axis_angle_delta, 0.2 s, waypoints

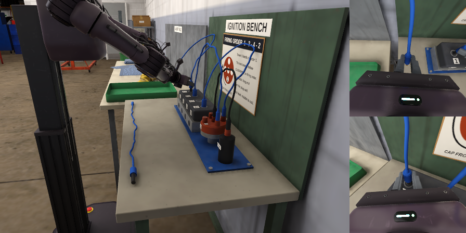R 563 265 159, 75 50 -43, 56 -83 0, 22. L 513 493 198, 71 -9 -69, -10 -99 3, 15. Base. Camera 251 -1031 487, 16 92 -37, 99 -17 0

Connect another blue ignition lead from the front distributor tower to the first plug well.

right position: -0.1 -0.1 -3.6; rotation: -0.60 0.79 0.17 0.7; gripper: 0.0
left position: 0.0 0.0 0.0; gripper: 0.0
base: 0.0 0.0 0.0
